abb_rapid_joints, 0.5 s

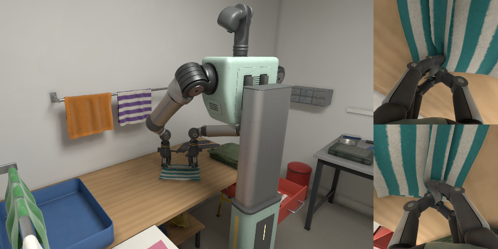R joints 16 0 -24 69 -47 -80 91, 480 -49 816, 0 0 -100, 93 -36 0, 0, tips 0 2 142, 23 -7 143, 0 14 151, -23 -12 139. L joints 45 13 -63 48 -55 -37 59, 590 109 813, 12 -5 -99, -76 64 -13, 0, tips 0 -2 142, 23 7 143, 0 -12 150, -23 11 140. Torso joints 936. Base. Camera -687 726 1550, 81 -50 -30, -52 -85 1
T_ROB_R: MoveAbsJ [16.1,0.3,-24.1,69.0,-46.6,-80.4,90.6], vmax, fine, tool0;
T_ROB_R: g_MoveTo 0.0;
T_ROB_R: Set_thumb [0.0,1.6,141.8];
T_ROB_R: Set_index [23.0,-6.5,143.4];
T_ROB_R: Set_middle [0.0,14.4,150.5];
T_ROB_R: Set_ring [-23.0,-12.3,139.4];
T_ROB_L: MoveAbsJ [45.2,12.9,-63.2,47.7,-54.9,-37.3,58.8], vmax, fine, tool0;
T_ROB_L: g_MoveTo 0.0;
T_ROB_L: Set_thumb [0.0,-1.5,141.8];
T_ROB_L: Set_index [23.0,7.0,143.0];
T_ROB_L: Set_middle [0.0,-12.5,149.9];
T_ROB_L: Set_ring [-23.0,10.6,139.9];
Set_torso [936.0];
Set_base [0.0,0.0,0.0];

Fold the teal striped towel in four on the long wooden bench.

T_ROB_R: MoveAbsJ [17.0,0.6,-23.7,67.5,-46.6,-80.2,89.7], vmax, fine, tool0;
T_ROB_R: Set_thumb [0.0,22.5,127.1];
T_ROB_R: Set_index [23.0,-14.4,138.6];
T_ROB_R: Set_middle [0.0,-13.6,138.2];
T_ROB_R: Set_ring [-23.0,-12.5,139.4];
T_ROB_L: MoveAbsJ [46.4,11.2,-63.5,44.1,-54.0,-36.9,57.2], vmax, fine, tool0;
T_ROB_L: g_MoveTo 0.5;
T_ROB_L: Set_thumb [0.0,-21.6,127.4];
T_ROB_L: Set_index [23.0,14.5,138.2];
T_ROB_L: Set_middle [0.0,13.1,138.2];
T_ROB_L: Set_ring [-23.0,10.8,139.9];
